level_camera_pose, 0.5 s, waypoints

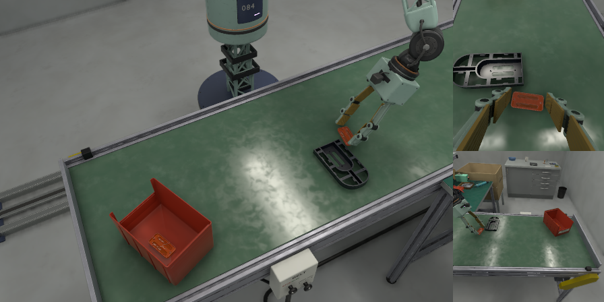R 349 933 871, -48 87 -11, -23 -1 97, 83. Base. Camera 1719, -4 76 65, 100 6 0
R587733468452587489477499597083 B500500500

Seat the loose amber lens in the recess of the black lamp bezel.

R587734468453587489477500597072
